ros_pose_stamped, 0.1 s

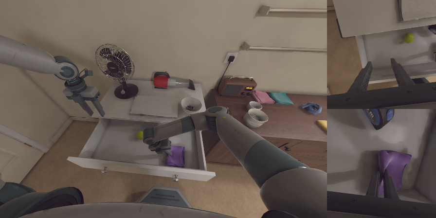R 403 -5 30, 0 -43 -90, 1 -90 43, 11. L 477 403 326, 0 0 -100, 0 -100 0, 56. Base. Head 5 48. Camera 134 10 783, 66 6 -75, 9 -100 0
right_pose: {position: {x: 0.4025, y: -0.0054, z: 0.0302}, orientation: {x: 0.976, y: 0.004, z: 0.000, w: 0.218}}
right_gripper: {position: 0.0115}
left_pose: {position: {x: 0.4773, y: 0.4034, z: 0.3261}, orientation: {x: 1.000, y: 0.001, z: 0.000, w: 0.000}}
left_gripper: {position: 0.0562}
base: {forward: 0.0000, left: 0.0000, turn_left: 0.000}
head: {pan: 0.089, tilt: 0.837}

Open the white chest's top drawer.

right_pose: {position: {x: 0.4016, y: -0.0009, z: 0.0260}, orientation: {x: 0.976, y: 0.004, z: 0.001, w: 0.217}}
right_gripper: {position: 0.0080}
left_pose: {position: {x: 0.4773, y: 0.4035, z: 0.3257}, orientation: {x: 1.000, y: 0.001, z: -0.001, w: 0.000}}
base: {forward: -0.0003, left: 0.0000, turn_left: 0.000}
